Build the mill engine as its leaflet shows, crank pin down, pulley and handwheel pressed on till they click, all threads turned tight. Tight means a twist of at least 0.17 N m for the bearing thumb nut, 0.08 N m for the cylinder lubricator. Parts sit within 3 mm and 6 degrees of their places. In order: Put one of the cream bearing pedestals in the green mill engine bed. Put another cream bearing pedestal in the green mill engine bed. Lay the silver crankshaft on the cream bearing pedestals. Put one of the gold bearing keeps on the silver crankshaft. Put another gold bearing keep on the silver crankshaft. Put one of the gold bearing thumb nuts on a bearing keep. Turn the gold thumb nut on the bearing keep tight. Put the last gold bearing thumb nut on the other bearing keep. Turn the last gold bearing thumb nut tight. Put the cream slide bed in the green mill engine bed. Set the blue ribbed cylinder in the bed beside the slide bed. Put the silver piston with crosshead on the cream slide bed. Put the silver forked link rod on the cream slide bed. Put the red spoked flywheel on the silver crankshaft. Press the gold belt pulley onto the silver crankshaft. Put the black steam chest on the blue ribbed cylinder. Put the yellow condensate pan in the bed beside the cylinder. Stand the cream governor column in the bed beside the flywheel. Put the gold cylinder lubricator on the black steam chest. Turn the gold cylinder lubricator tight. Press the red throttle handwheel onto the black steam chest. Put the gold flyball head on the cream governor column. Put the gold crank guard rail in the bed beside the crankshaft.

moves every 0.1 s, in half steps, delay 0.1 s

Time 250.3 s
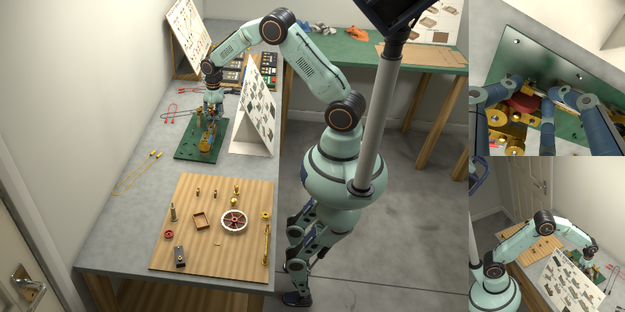C540 R487728588505600495483496401027t500457646i508506646m491507646e541610555

R500506500492500502500
R500506500492500502500
R501506502492500502500i489497494m510497495
R501504502494500502500
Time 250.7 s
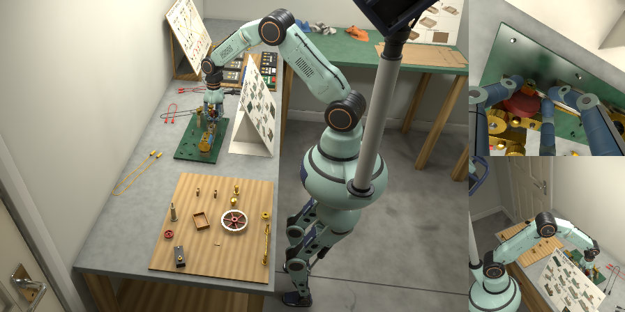C540 R486729588503599490484490402027t500457646i508506646m491507646e541612557

R500502500i489498495m509498496
Ri490498495
hold
hold
Rt500492501i502501500m498501500
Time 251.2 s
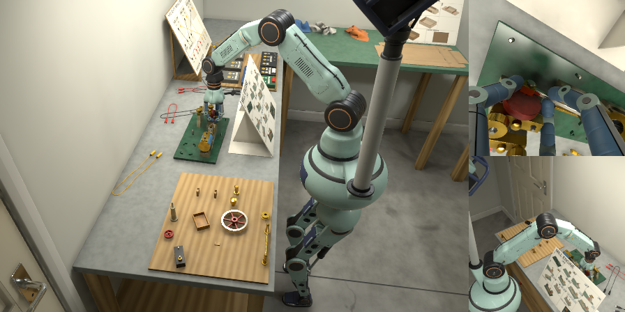C540 R487729588503599487484487402027t500458646i508506646m491507646e541612558

Rt500492500
Rt500492500i502501500m498501500
Rt500493500i502502500m498502500
Rt500494500i502502500
